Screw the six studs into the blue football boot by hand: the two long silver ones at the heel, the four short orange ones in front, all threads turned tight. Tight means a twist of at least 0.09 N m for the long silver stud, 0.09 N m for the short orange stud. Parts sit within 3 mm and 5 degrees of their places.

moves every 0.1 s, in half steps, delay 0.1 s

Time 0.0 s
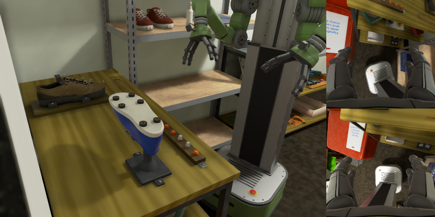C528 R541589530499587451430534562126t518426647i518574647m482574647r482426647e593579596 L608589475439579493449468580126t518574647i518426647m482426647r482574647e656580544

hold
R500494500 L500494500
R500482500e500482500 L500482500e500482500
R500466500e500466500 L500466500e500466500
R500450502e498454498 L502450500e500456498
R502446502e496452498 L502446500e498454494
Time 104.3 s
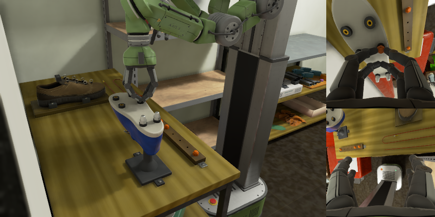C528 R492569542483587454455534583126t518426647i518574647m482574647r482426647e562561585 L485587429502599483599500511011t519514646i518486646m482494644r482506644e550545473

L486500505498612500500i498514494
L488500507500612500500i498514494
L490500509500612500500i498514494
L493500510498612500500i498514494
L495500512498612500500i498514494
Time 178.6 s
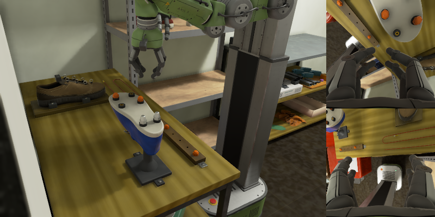C528 R492569542482587454455534583126t518426647i518574647m482574647r482426647e561563585 L491576455499599517400498504024t518520647i518480646m482481646r482519647e559532478

Re504494500 L556580529504410498500e576580536
Re508488502 L531602516504410498500e558586527
L510614503502410500500
L500616496502410500500
L494604492502414502500
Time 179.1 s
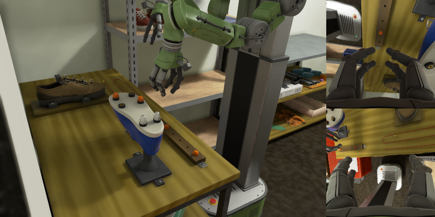C528 R492569542483587454455534583126t518426647i518574647m482574647r482426647e561562585 L503597461488598512428500431024t518520647i518480646m482480646r482520647e578552487

L496590492500424502500
L498566496500444502500
L500542498500466500500
L502520500
L502506500498496500500
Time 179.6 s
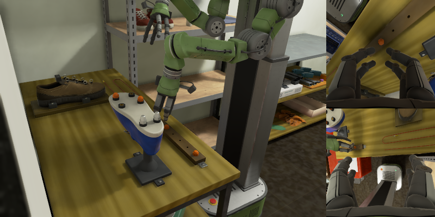C528 R492569542483587454455534583126t518426647i518574647m482574647r482426647e561562585 L502618459483598505477501403024t518520647i518480646m482480646r482520647e582560489

hold
hold
L502512500500496500500t500499500i500502500m500501500r500499500
L500524500500494500500t500496499i500504499m500504499r500495499
L500532500500494500500t500499500i500501500m500501500r500499500
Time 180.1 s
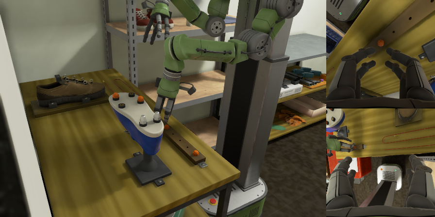C528 R492569542483587454455534583126t518426647i518574647m482574647r482426647e561562585 L502620459483599503480500402023t518519647i518480646m482481646r482519647e582561490

L500528500500496502500
L502524502
L502516500
L502510500
L502506502
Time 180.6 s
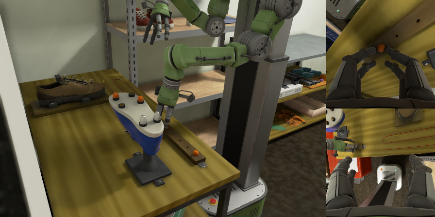C528 R492569542483587454455534583126t518426647i518574647m482574647r482426647e561562585 L501627459483598503483500401021t518518647i518482646m482482646r482518647e582562490

hold
hold
hold
L500500500t500495500i500504500m500504500r500495500
hold
Lt500494500m500504500r500495500
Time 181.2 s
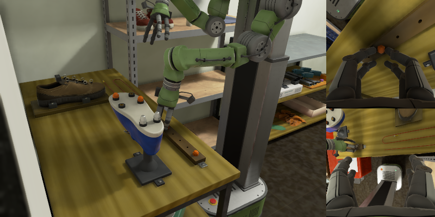C528 R492569542483587454455534583126t518426647i518574647m482574647r482426647e561562585 L501628459482598503483500401017t518516647i518483646m482483646r482516647e582562490

L502502500t500499500i500499500r500499500
Lt500495498i500506498m500505498r500495498
Lt500492496i500513495m500510496r500489495
Lt500489495i500517493m500513494r500486493
L502500502i500515494r500490496
L502496502i500516494r500493497
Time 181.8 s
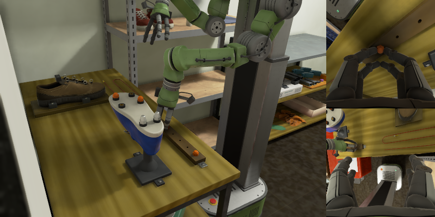C528 R492569542483587454455534583126t518426647i518574647m482574647r482426647e561562585 L501628459483598503483500401012t518513646i518485646m482493643r482506643e582562490

L502492500m500507497
L502488500
L500480500500496500500
L500470498500480500500
L502458496500460500500
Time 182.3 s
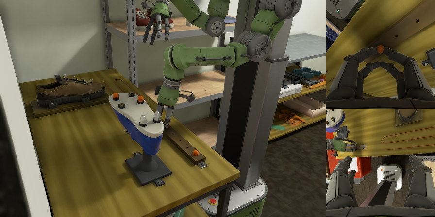C528 R492569542483587454455534583126t518426647i518574647m482574647r482426647e561562585 L501625459482598503485500401011t518513646i518486646m482493643r482505643e582562490

L504440494500438500500
L504422492500424500500
L503406490502416500500
L505398490502414500500
L508394492502416500500
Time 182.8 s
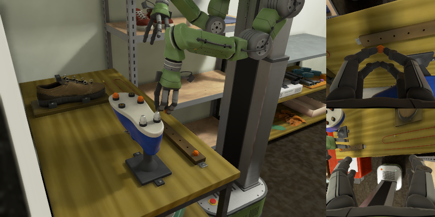C528 R492569542483587454455534583126t518426647i518574647m482574647r482426647e561562585 L502609457483598493538500408011t518513646i518486646m482493643r482505643e583560490

L505392490500416498500
L497396482500416498500
L486402473502414498500
L467426456502414500500e426440470
Re496504498 L449450441500416500500e418434462
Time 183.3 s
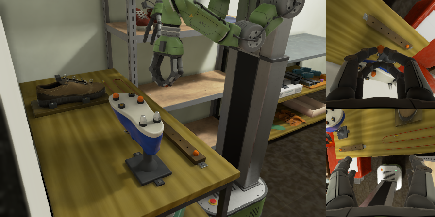C528 R492569542482587454455534583126t518426647i518574647m482574647r482426647e561562585 L502582452492598484591501460011t518513646i518486646m482493643r482505643e572552487

L438478431500416498500
L436496427500416500500
L434504428500416502500
L436506431500416502500
L441506441498422502500
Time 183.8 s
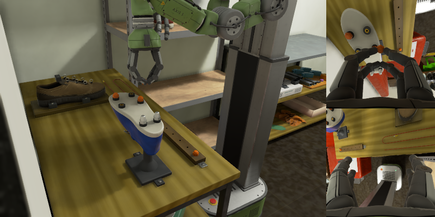C528 R491569542482587455455534583126t518426647i518574647m482574647r482426647e561563585 L487577435506599484594499534011t518513646i518486646m482493643r482505643e549540475

L449504449498430502500
L462502464498450502500
L477500475498470502500
L489502489498486502500
hold
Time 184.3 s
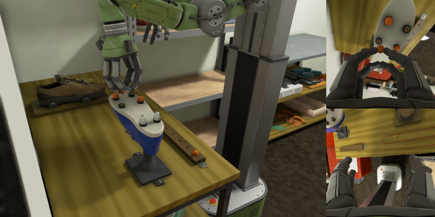C528 R491569542482587455455534583126t518426647i518574647m482574647r482426647e561563585 L475578423514598489563499578011t518513646i518486646m482493643r482505643e533531465

hold
hold
L502510502500502502500
L504522502
L504528502
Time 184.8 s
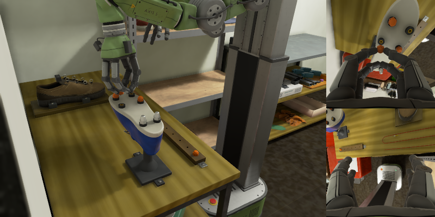C528 R492569542483587454455534583126t518426647i518574647m482574647r482426647e561563585 L474579423514598489561500579011t518513646i518486646m482493643r482505643e533531464

L504526502
L502522502
L502516504
L502508502
L502506502
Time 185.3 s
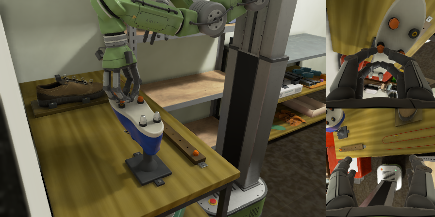C528 R492569542483587454455534583126t518426647i518574647m482574647r482426647e561563585 L474585423513599489562500579011t518513646i518486646m482493643r482505643e534534465

L502506500
L502504502
hold
L502500502
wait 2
L500500500500518500500
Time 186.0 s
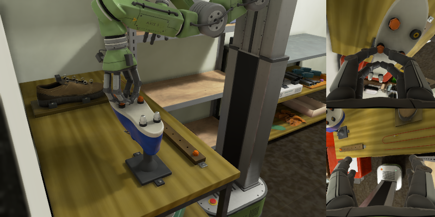C528 R492569542482587454455534583126t518426647i518574647m482574647r482426647e561563585 L474587423513599489562500579011t518513646i518486646m482493643r482505643e534535465

L498500498500538500500
L496498494500570500500
L492500494498596500500
L490500495498610500500
L488498499498610500500
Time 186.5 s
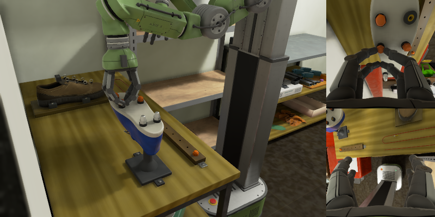C528 R492569542483587454455534583126t518426647i518574647m482574647r482426647e561563585 L472587422505599484594501534011t518513646i518486646m482493643r482505643e537537466

L488500501498612500500
L486500503498612500500
L488498505498612498500
L488500507500610498500
L491500511500610500500
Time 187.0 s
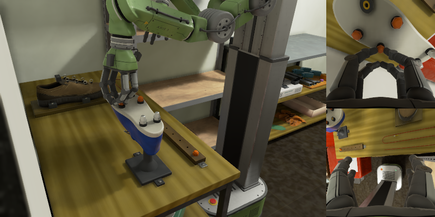C528 R492569542483587454455534583126t518426647i518574647m482574647r482426647e561563585 L468586422489598486580500439011t518513646i518486646m482493643r482505643e541541467

L493500512500612500500t500492497i499511496m500503499r500497499
L495500514498612500500e503486490
Re502498500 L497500514498612500500e499478488
L501500514498612500500
L503500514500612500500
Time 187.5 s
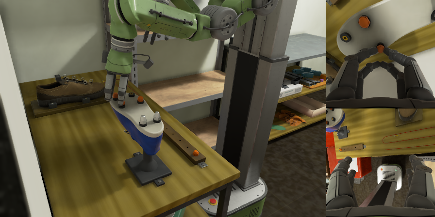C528 R492569542482587454455534583126t518426647i518574647m482574647r482426647e562562585 L467587426483598501492500400011t518513646i518486646m482493643r482506643e543538465

L505500514500612500500t500491497i499513495m500505498r500495498
L509500512500612500500
L511500511498612502500
L513500509498612502500
L514500507498612500500
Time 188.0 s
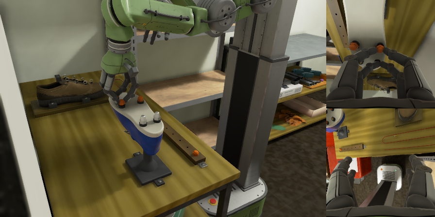C528 R492569542482587454455534583126t518426647i518574647m482574647r482426647e561562585 L469587429491598515412500452011t518512646i518485646m482493643r482505643e539531461

L514500503498612500500i500515494m500506498r500494498
L514500501498614500500
L516500499500612500500
L514500495500612500500
L512500493498610500500e484480505
